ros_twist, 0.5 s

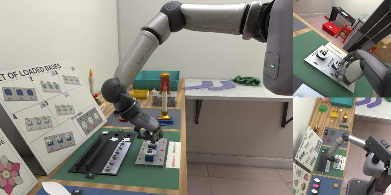R 407 -134 39, 6 -27 -96, -100 4 -7, 3, tips 14 28 91, 15 51 91, 6 37 58, -8 33 55. Base. Camera 304 532 353, 16 -96 -25, -99 -16 -1

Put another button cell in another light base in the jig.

twist: {linear: {x: 0.010, y: 0.001, z: -0.007}, angular: {x: 0.02, y: -0.14, z: 0.06}}
gripper: {position: 0.004}
thumb: {thumb_x: 0.000, thumb_y: 0.000, thumb_z: 0.000}
index: {index_x: 0.000, index_y: 0.000, index_z: 0.000}
middle: {middle_x: -0.001, middle_y: 0.000, middle_z: 0.004}
ring: {ring_x: 0.000, ring_y: 0.000, ring_z: 0.000}
cmd_vel: {linear: {x: 0.000, y: 0.000}, angular: {z: 0.000}}
